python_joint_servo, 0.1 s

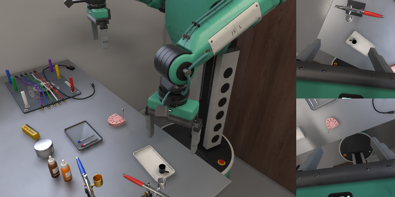R joints 110 6 -93 79 -70 93 -106, 573 81 330, 0 0 -100, 0 -100 0, 110. L joints -31 131 2 91 128 -60 35, 552 563 208, 0 2 -100, 54 -84 -2, 110. Torso joints 619. Camera 813 944 620, -39 -75 -53, -89 46 0
right.servo_j([1.921, 0.100, -1.620, 1.387, -1.228, 1.621, -1.855])
right.gripper.move(0.110)
left.servo_j([-0.533, 2.281, 0.027, 1.587, 2.242, -1.046, 0.610])
left.gripper.move(0.110)
torso.move(0.619)

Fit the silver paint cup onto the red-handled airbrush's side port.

finish()
